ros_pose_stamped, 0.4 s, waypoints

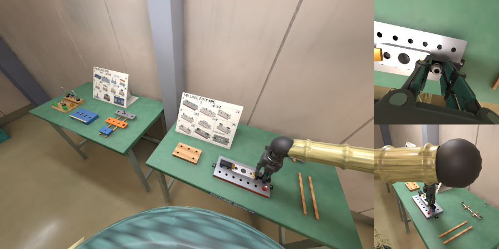R 553 -277 951, 0 0 -100, -27 -96 0, 28. Base. Camera 130 19 1642, 69 17 -70, 24 -97 0
pose: {position: {x: 0.5529, y: -0.2767, z: 0.9511}, orientation: {x: -0.991, y: 0.135, z: 0.002, w: 0.001}}
gripper: {position: 0.0284}
base: {forward: 0.0000, left: 0.0000, turn_left: 0.000}

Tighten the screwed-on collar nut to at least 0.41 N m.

pose: {position: {x: 0.5536, y: -0.2770, z: 0.9505}, orientation: {x: -0.954, y: 0.298, z: 0.003, w: 0.002}}
gripper: {position: 0.0084}
base: {forward: 0.0001, left: 0.0000, turn_left: 0.000}
